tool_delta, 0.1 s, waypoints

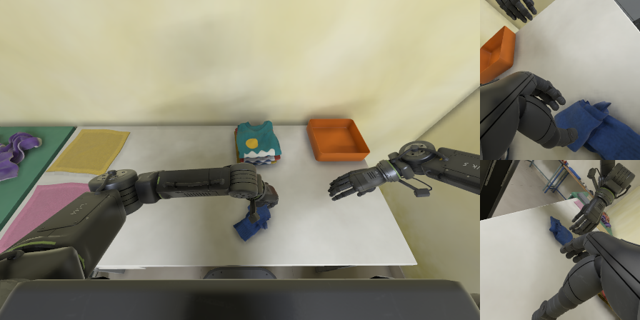R 341 530 239, -17 98 -3, -97 -17 -17, 81, tips 13 -11 103, 18 89 104, 3 90 105, -10 90 102, -24 88 86. L 71 560 213, -16 98 -7, -92 -18 -34, 36, tips 13 -15 104, 18 -64 105, 4 -64 105, -10 -64 102, -23 -66 92. Base. Head 0 54. Camera 1423, 0 81 58, 100 0 0

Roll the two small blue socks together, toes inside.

R500500501500500499500t500501500i500500500m500499500r500500500l500500501 L500483516487499503500t500500500i500501500m500500500r500500500l500501500 B500500500 E501498
